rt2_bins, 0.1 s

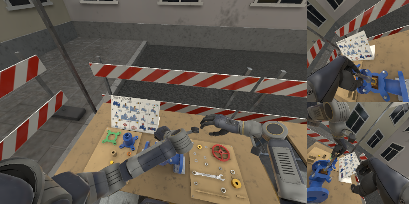R 475 -201 1124, 18 42 -89, 34 82 46, 40, tips 15 19 125, 21 74 126, 4 75 125, -12 75 122, -27 77 109. L 428 2 1043, 0 0 -100, -82 -57 0, 6, tips 15 -31 124, 16 -61 126, 6 -44 75, -10 -40 66, -21 -39 59. Base. Camera 114 12 1641, 70 12 -70, 17 -99 0

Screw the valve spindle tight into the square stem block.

0 128 128 128 128 128 128 148 128 128 128 128 128 128 128 128 128 128 128 128 128 128 128 129 129 128 128 128 121 255 128 128 128 128 128 128 128 128 128 128 128 128 128 128 128 128 128 128
